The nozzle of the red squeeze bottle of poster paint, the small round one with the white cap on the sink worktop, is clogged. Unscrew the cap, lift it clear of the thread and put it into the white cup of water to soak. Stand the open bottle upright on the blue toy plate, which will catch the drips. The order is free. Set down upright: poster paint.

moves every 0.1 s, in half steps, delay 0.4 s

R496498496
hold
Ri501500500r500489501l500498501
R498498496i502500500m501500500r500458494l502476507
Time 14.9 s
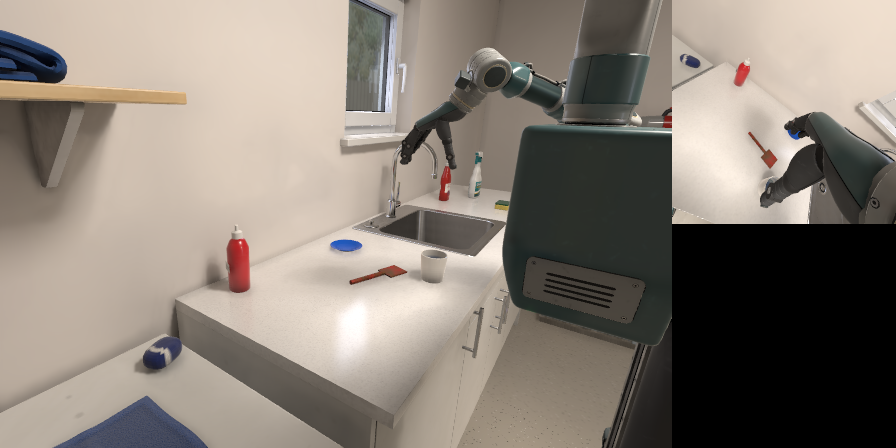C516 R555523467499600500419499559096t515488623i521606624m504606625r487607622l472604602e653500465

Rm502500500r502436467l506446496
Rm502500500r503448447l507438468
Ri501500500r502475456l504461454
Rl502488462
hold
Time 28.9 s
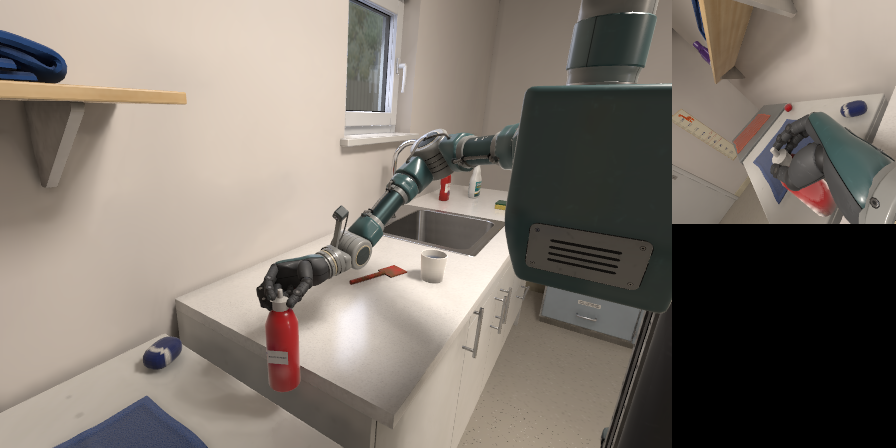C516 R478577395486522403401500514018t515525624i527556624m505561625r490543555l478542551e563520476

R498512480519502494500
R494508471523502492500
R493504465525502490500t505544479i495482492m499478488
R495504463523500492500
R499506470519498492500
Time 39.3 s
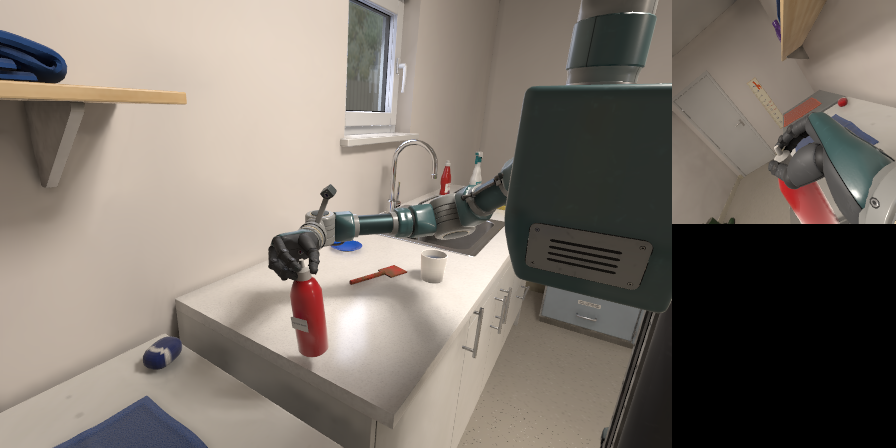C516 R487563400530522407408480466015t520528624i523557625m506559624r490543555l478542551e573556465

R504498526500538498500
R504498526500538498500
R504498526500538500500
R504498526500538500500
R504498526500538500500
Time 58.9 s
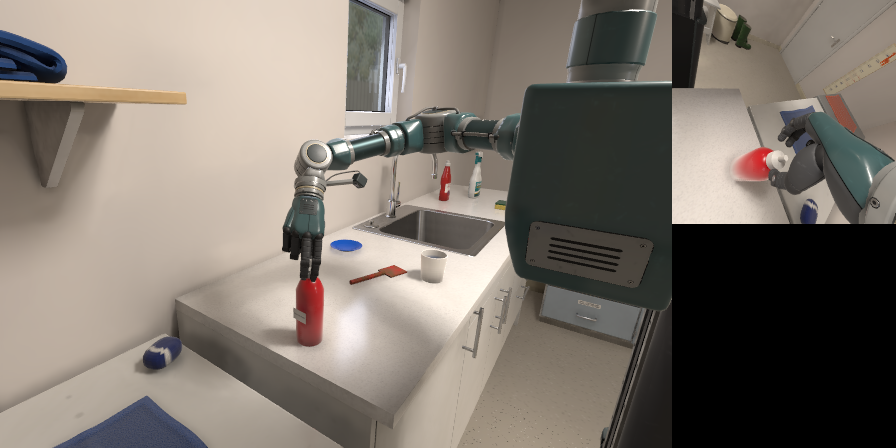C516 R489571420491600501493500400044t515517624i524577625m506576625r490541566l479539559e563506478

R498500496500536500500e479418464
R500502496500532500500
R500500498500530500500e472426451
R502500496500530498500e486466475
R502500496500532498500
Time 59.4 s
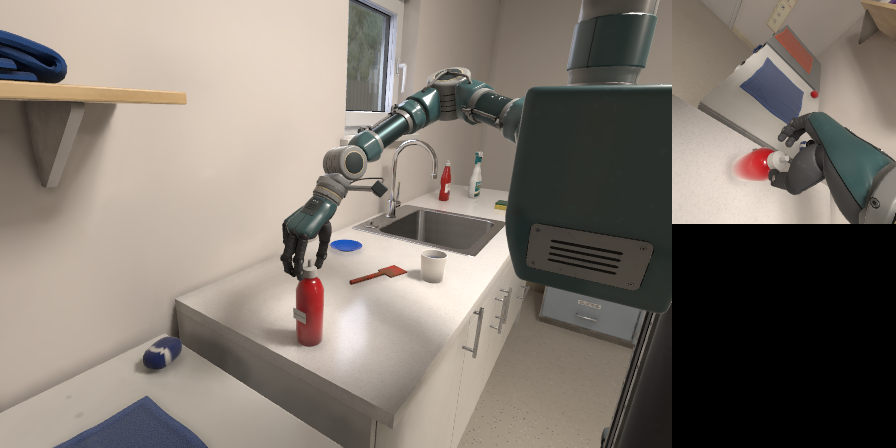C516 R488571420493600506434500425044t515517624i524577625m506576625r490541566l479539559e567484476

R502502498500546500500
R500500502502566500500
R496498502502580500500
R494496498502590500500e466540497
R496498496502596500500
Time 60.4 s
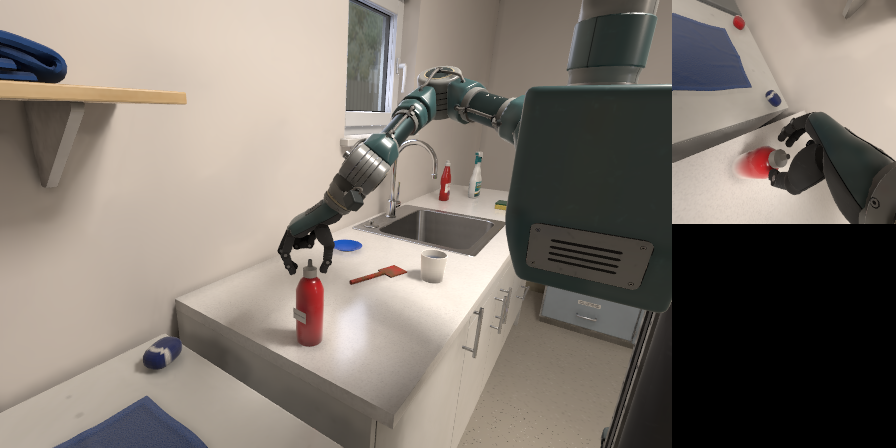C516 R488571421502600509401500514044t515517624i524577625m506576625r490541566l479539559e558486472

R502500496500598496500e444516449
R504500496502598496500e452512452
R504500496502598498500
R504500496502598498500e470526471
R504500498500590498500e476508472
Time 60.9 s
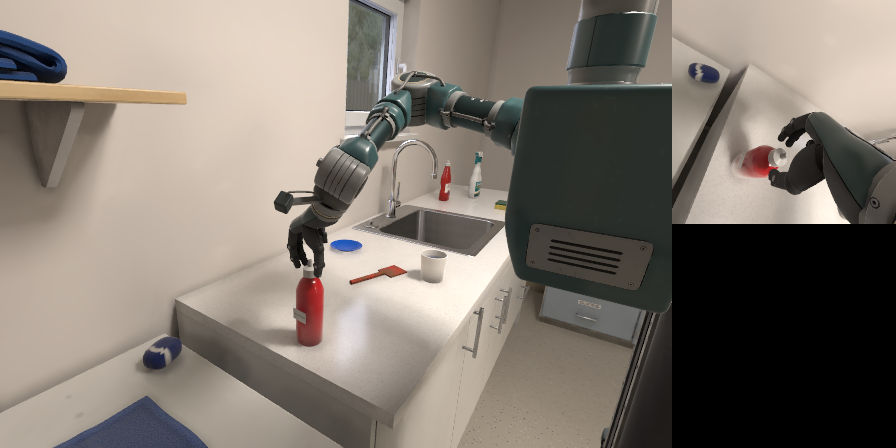C516 R489571422507600504448500586044t515517624i524577625m506576625r490541566l479539559e542490461

R502500498500572500500e482484472
R502498496502550500500
R502498496500524500500
hold
hold
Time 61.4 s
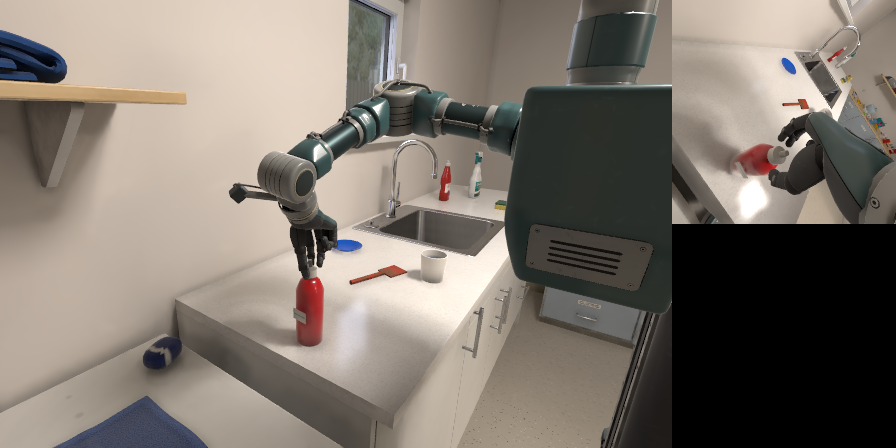C516 R490571421510599496532500595044t515517624i524577625m506576625r490541566l479539559e533494451

hold
hold
R504500500502500500500
R506500502
R506500502502500500500
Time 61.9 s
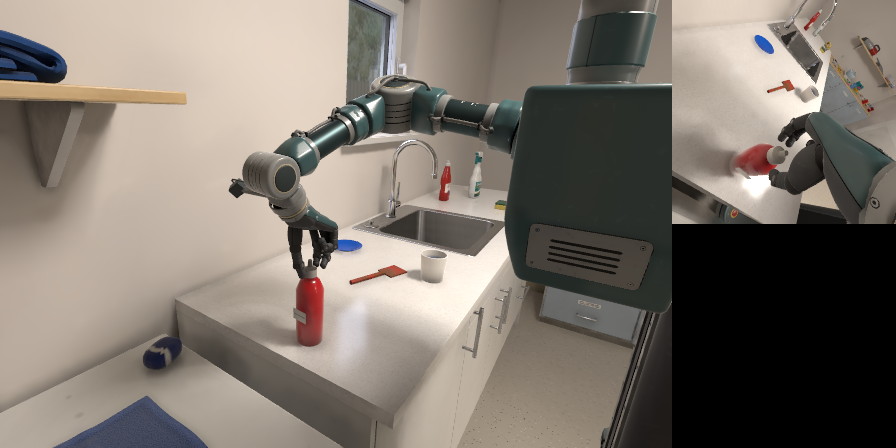C516 R490571421509599494552501585044t515517624i524577625m506576625r490541566l479539559e531492449

hold
hold
hold
Rt500504500i499495500m500496500
hold
Rt500504500i500495500m500496500
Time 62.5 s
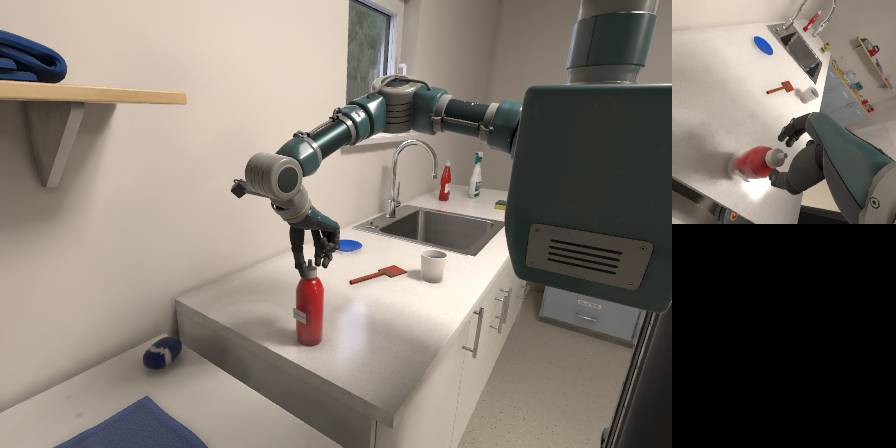C516 R491571422508600495552500585044t515517624i524577625m506576625r490541566l479539559e532492450

Rt500503500i500495500m500496500
Rt499503500i500495500m500496500
Rt499503500i500495500m500496500
Rt500498500i500495500m500496500
Rt500498500i500495500m500496500
Ri500495500m500496500
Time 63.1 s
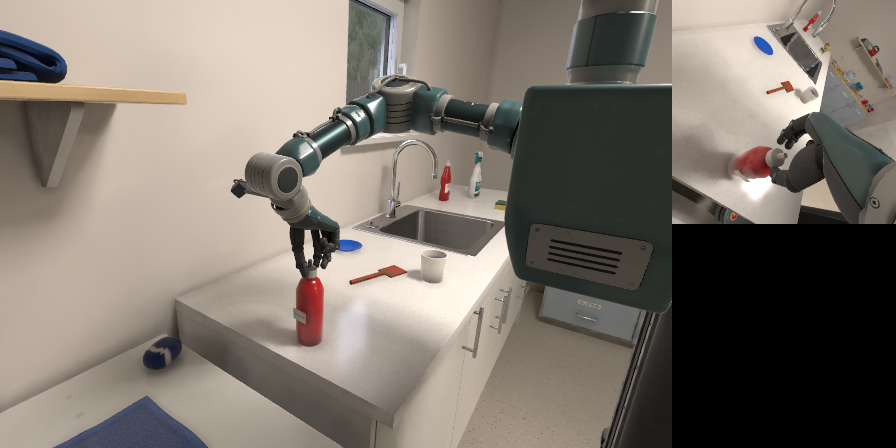C516 R491571422508600495552500585034t516521624i524570625m506571625r490541566l479539559e532492450

Ri500494500m500496500
Ri500494500m500496500
Ri500494499m500496500
Ri500500499m500496500
Rm501496500
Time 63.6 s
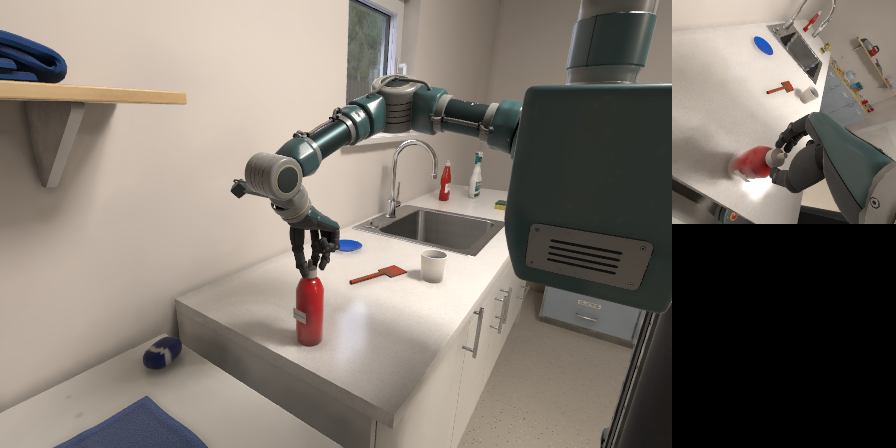C516 R491571422509600495552500585028t515520624i524562626m506564625r490541566l479539559e532492450

Rm501496500
Rm500496500
Ri500501500m500495500
Rt500507500i499499500m500498499
Rt501514498i499495499m500496498r500500498l500500498
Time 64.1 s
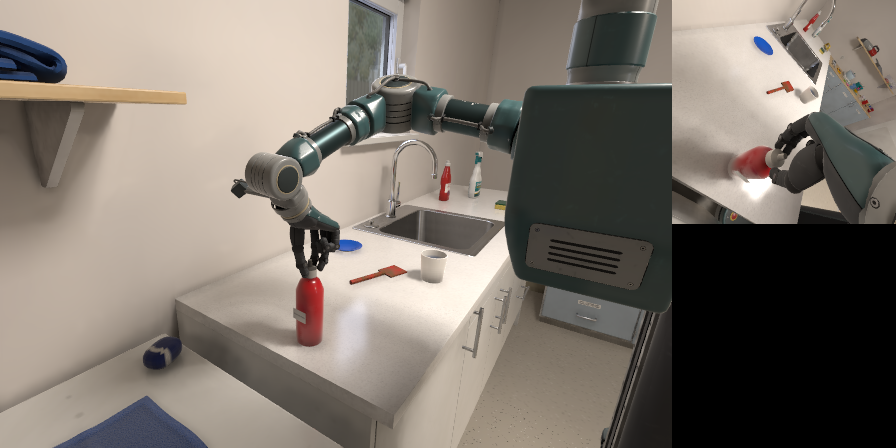C516 R491571422508600495552500585025t515520624i524561625m506558625r490541566l479539559e532492450

Rt501515497i499494498m499496497r500500497
R500500496t501514497i499493498m499493496l501500497
R500504498t501516496i499492497m499492495r500500497
R500508498t502518496i498491497m499491496r500500497l501501498
R500512498t502520495i498490497m499491496l500500498
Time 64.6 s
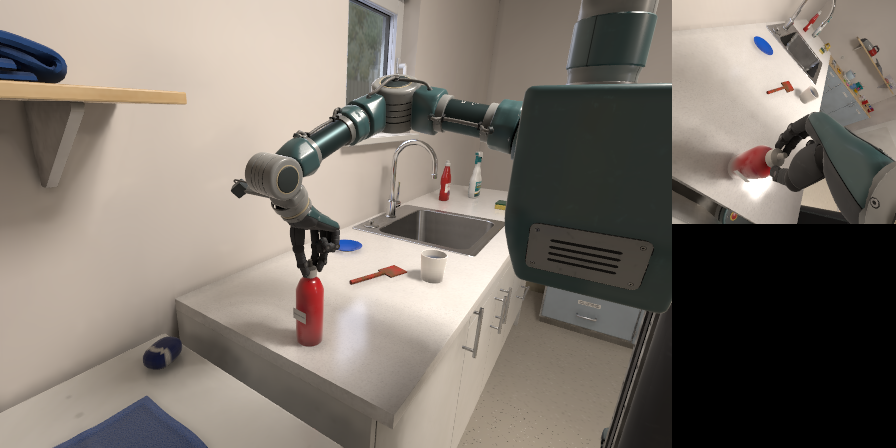C516 R491571422509600495552500585020t515523624i524560625m507557625r490541565l479539558e532492450

R500516498500490500500t503522493i498489496m500490495r500500497l500500498
R500516498500472500500t503525492i498488495m500489494l500500498
R500516498500450498500t503526492i498487495r500501497l500501498e504486500
R498516498498432498500t503527492i498488496m499490495l500501498
R498516498498422498500r500501498l500501498
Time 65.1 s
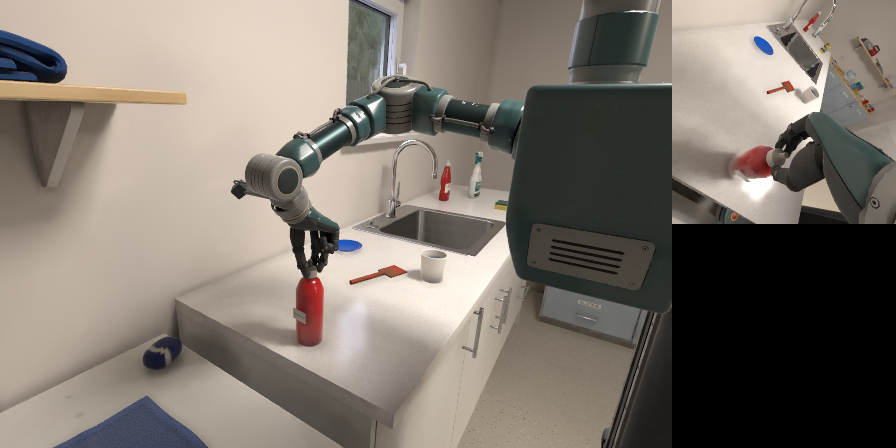C516 R491571422508600495552500585018t514524624i523560625m505555624r490540561l479540555e532493450

R498516498500418500500
R498516496500418500500e522480520
R498516496500416498500r499501499l500501499e529500535
R499516494500416498500e540530553
R501516494500418498500e545532556
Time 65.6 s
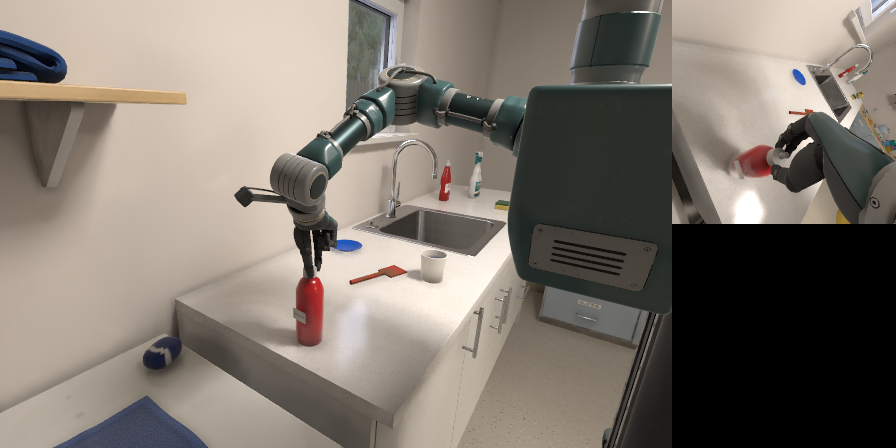C516 R490572423510600500502500600018t515524624i523560625m505555624r490541557l478541552e534488451

R501516494500418500500
R501516492500416500500
R503516492498416498500
R503516492498418498500e557494539
R505516492500418498500e553494533
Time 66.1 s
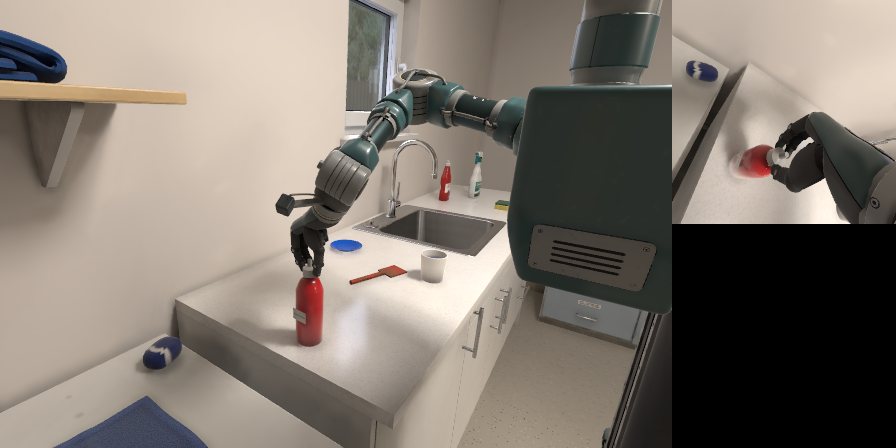C516 R489571423507600507435499576018t515524624i523560625m505555624r490542556l478542551e543488461

R505516490500416500500e552492528
R507516491500416500500e546490522
R509518491498420498500e537488515
R508518495498430498500e523494508
R506518497498448498500e510490501
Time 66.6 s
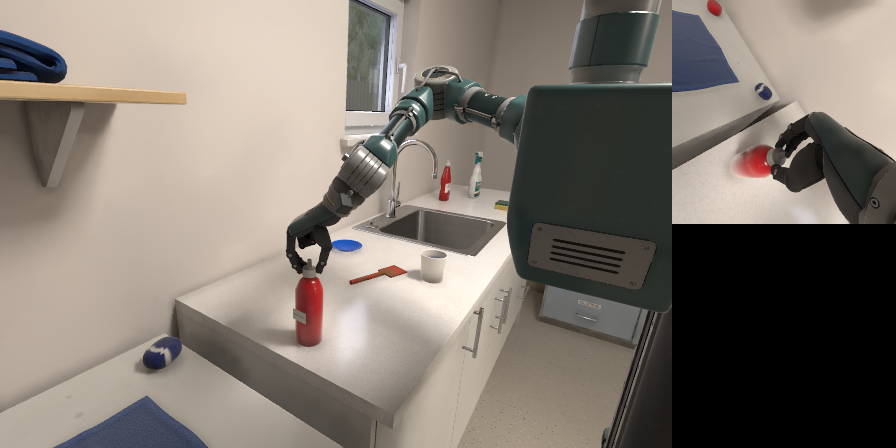C516 R488571423501599511401500513018t515525624i523560625m505555624r490542556l478542551e557485471

R506518497500462498500
R508518497500470498500
R508518497500470498500
R508518499500470498500e480470476
R504518500502470498500e499516508
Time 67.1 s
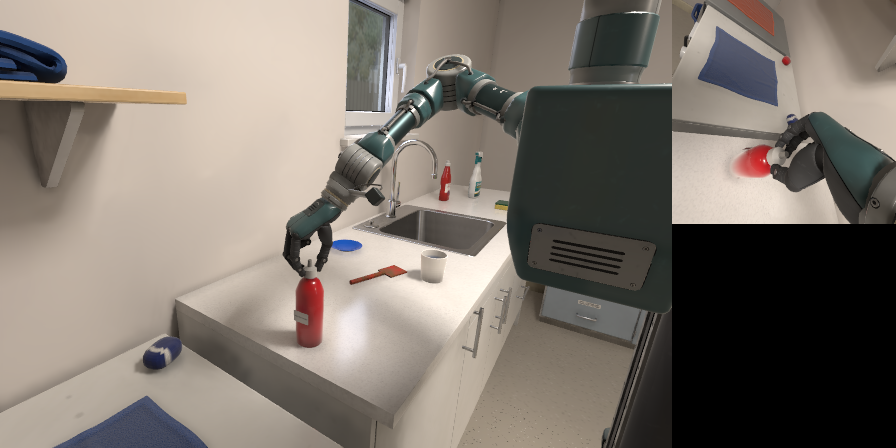C516 R488571421495599509411500455018t516525624i523560625m505555624r489542556l478542551e565480473

R504518500500468498500
R506516501498464498500
R506516501500464498500e528604547
R506516499500460500500e521598534
R506516499500444500500
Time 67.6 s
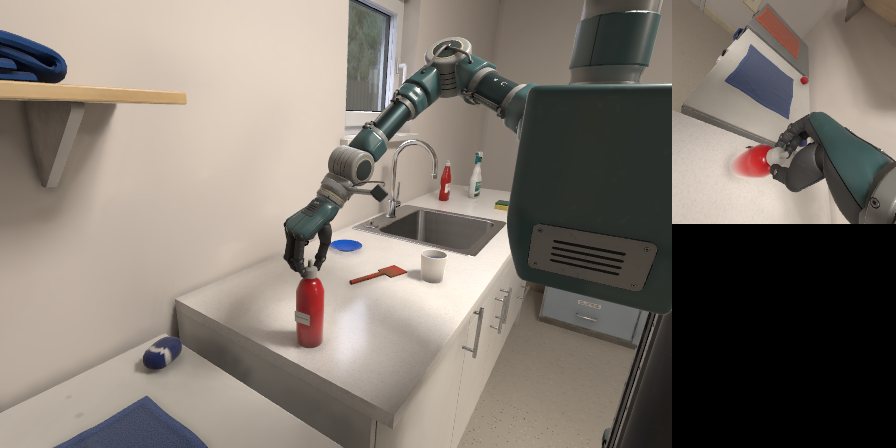C516 R488571421493599508426500433018t516525624i523560625m505555624r489542556l478542551e563473469

R506516499500426498500
R506516501500418498500
R506516501500416498500e459550485
R506516501500416498500e448530476
R504516498500416498500e442524471
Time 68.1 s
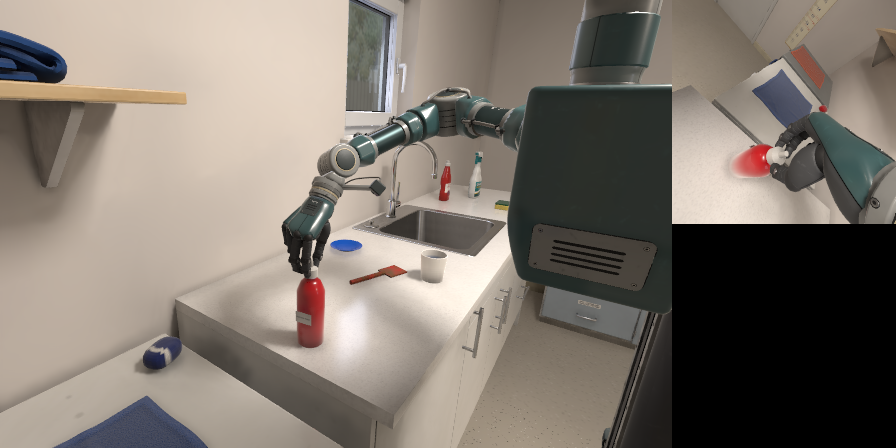C516 R488571420490599504458500409017t517526624i523561625m505555624r489542556l478542551e568496479

R504516500500418500500e441522467
R504516500500418500500e441518463
R504516502500416498500
R504516502502416498500e444510455
R502516502502418500500e444496455
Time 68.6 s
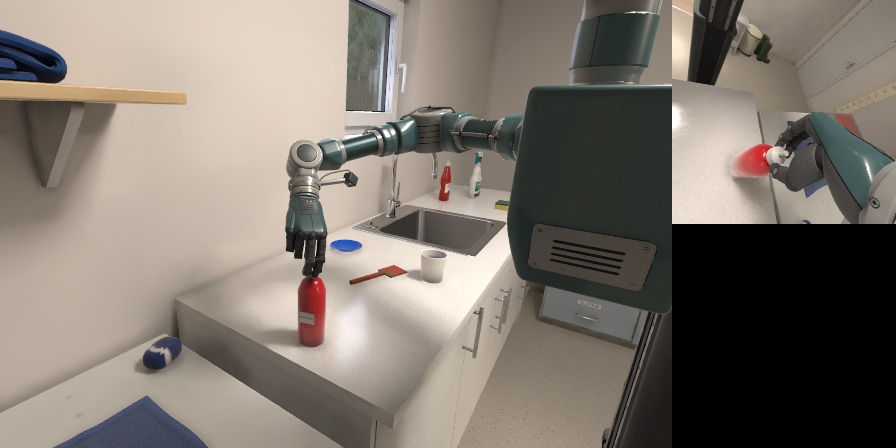C516 R489571420490599497530500405017t517526624i523561625m505555624r489542556l478542551e558506475

R502516502500418500500e448490453
R502516502500416498500e454492454
R500516502502416498500
R500516502502418500500
R500516502500422500500e476496472
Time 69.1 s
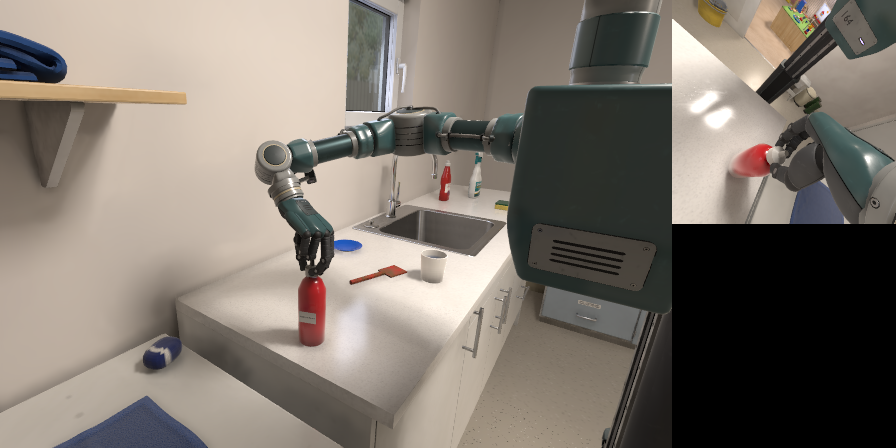C516 R490571420494599491586501449017t517526624i523562625m505555624r489542556l478542551e543507464

R500516500500434498500e482492476
R498516500502452498500
R500516498500474500500
R500516498500490500500
hold
